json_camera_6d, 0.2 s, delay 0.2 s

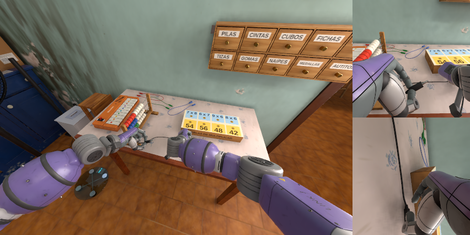R 86 137 696, 65 41 65, -23 -70 67, 11, tips 17 28 106, 17 65 108, 6 43 74, -10 40 66. L -136 118 538, 58 55 60, -1 75 -66, 0, tips 19 -36 106, 19 -55 108, 7 -45 63, -10 -43 56. Base. Camera 594, 0 -72 -69
{"right": {"position": [0.086, 0.137, 0.696], "rotation": [-0.726, 0.586, 0.360, -0.233, -0.701, 0.674], "gripper": 0.011, "thumb": [0.017, 0.028, 0.106], "index": [0.017, 0.065, 0.108], "middle": [0.006, 0.043, 0.074], "ring": [-0.010, 0.040, 0.066]}, "left": {"position": [-0.136, 0.118, 0.538], "rotation": [0.814, -0.377, -0.443, -0.015, 0.748, -0.663], "gripper": 0.000, "thumb": [0.019, -0.036, 0.106], "index": [0.019, -0.055, 0.108], "middle": [0.007, -0.045, 0.063], "ring": [-0.010, -0.043, 0.056]}, "base": [0.000, 0.000, 0.000]}

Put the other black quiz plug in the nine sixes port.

{"right": {"position": [0.084, 0.144, 0.704], "rotation": [-0.723, 0.609, 0.327, -0.284, -0.693, 0.663], "gripper": 0.011, "thumb": [0.017, 0.029, 0.106], "index": [0.017, 0.065, 0.108], "middle": [0.006, 0.043, 0.074], "ring": [-0.010, 0.040, 0.066]}, "left": {"position": [-0.136, 0.118, 0.538], "rotation": [0.814, -0.377, -0.442, -0.015, 0.748, -0.664], "gripper": 0.000, "thumb": [0.020, -0.058, 0.091], "index": [0.024, -0.033, 0.091], "middle": [0.007, -0.044, 0.063], "ring": [-0.010, -0.043, 0.056]}, "base": [0.000, 0.000, 0.000]}
